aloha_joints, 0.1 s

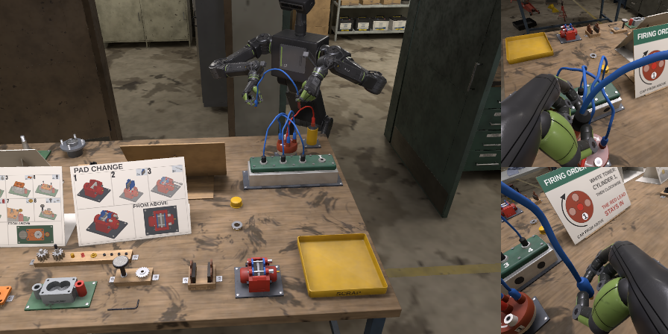R joints 68 30 -71 120 28 -79 122, 505 19 220, 27 66 -70, 92 -39 -1, 5, tips 17 32 107, 18 58 109, 6 45 63, -11 43 56, -22 41 51. L joints 69 65 -47 117 62 -75 90, 527 249 312, 29 -54 -79, -87 -49 1, 7, tips 18 -31 106, 19 -61 108, 6 -45 62, -10 -43 56, -22 -42 51. Torso joints 466. Base. Camera 2115 1031 1106, -70 -46 -55, -54 84 0
[1.203, 1.132, -0.817, 2.047, 1.087, -1.300, 1.565, 0.07, 0.018, -0.031, 0.106, 0.019, -0.061, 0.108, 0.006, -0.045, 0.062, -0.010, -0.043, 0.056, -0.022, -0.042, 0.051, 1.185, 0.519, -1.235, 2.094, 0.487, -1.381, 2.123, 0.05, 0.017, 0.032, 0.107, 0.018, 0.058, 0.109, 0.006, 0.045, 0.063, -0.011, 0.043, 0.056, -0.022, 0.041, 0.051, 0.466, 0.000, 0.000, 0.000]

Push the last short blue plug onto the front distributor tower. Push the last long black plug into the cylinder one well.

[1.177, 1.217, -0.808, 1.971, 1.132, -1.259, 1.460, 0.00, 0.018, -0.035, 0.104, 0.019, -0.054, 0.104, 0.006, -0.045, 0.062, -0.010, -0.043, 0.056, -0.021, -0.041, 0.051, 1.209, 0.353, -1.284, 1.991, 0.434, -1.478, 2.166, 0.00, 0.016, 0.035, 0.105, 0.021, 0.048, 0.102, 0.006, 0.045, 0.063, -0.011, 0.043, 0.056, -0.021, 0.041, 0.052, 0.465, 0.000, 0.000, 0.000]
